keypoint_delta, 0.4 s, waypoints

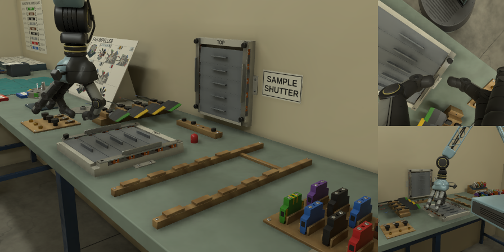R -316 287 1038, -5 100 2, -94 -5 35, 27, tips 0 -26 158, 30 124 157, 0 24 160, -30 124 157. Camera 1225, 0 29 96, 100 0 0

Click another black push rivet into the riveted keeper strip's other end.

R631490567494500503501500496t500500500i500500500m500500500
